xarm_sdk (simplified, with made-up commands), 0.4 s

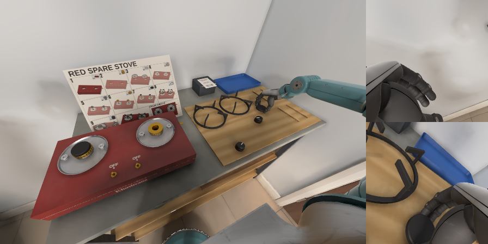R 501 -643 844, 0 0 -100, 97 -24 0, 48, tips 15 15 124, 24 78 126, 7 78 125. L 544 522 1007, 0 0 -100, -95 -31 0, 22, tips 15 -28 124, 23 -65 125, 7 -65 125. Base. Head -23 46. Camera 179 -31 1276, 64 -27 -72, -39 -92 0
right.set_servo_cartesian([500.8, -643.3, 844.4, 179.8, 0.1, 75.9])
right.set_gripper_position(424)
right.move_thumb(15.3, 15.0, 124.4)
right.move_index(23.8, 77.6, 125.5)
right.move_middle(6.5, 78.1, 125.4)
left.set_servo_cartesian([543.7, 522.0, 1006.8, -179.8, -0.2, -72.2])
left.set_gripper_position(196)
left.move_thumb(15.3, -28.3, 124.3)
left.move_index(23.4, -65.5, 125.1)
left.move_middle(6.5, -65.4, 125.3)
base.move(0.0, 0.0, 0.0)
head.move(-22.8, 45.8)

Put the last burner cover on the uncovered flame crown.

right.set_servo_cartesian([501.0, -640.2, 862.3, 179.8, 0.1, 75.9])
right.set_gripper_position(286)
right.move_thumb(16.0, 28.2, 122.5)
right.move_index(22.8, 70.6, 124.5)
right.move_middle(6.5, 70.1, 123.4)
left.set_servo_cartesian([543.8, 522.0, 1006.8, -179.8, -0.2, -72.2])
left.set_gripper_position(199)
left.move_thumb(15.1, -28.1, 124.3)
left.move_index(23.4, -65.6, 125.0)
left.move_middle(6.7, -64.9, 125.3)
base.move(0.0, -0.1, 0.0)
head.move(-22.7, 45.8)
